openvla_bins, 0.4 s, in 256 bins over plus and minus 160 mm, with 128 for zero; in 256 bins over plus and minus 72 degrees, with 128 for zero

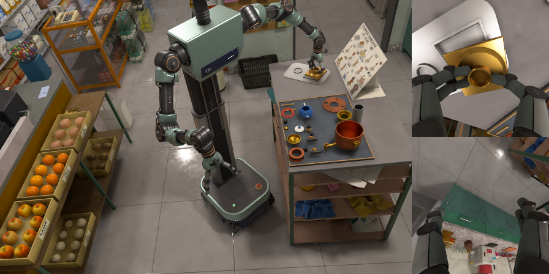R 65 188 1397, 35 80 49, 79 -53 30, 126, tips 0 -75 146, 12 74 147, -12 74 147. L 720 -432 2138, 18 68 71, 45 59 -68, 32, tips 0 25 129, 12 -23 130, -12 -24 130. Base. Camera 2268, -19 -68 -70

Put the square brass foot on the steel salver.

128 128 128 128 128 128 255 128 128 128 128 128 128 128 128 128 129 118 149 126 123 121 35 128 128 128 128 128 128 128 128 128 128 128 128
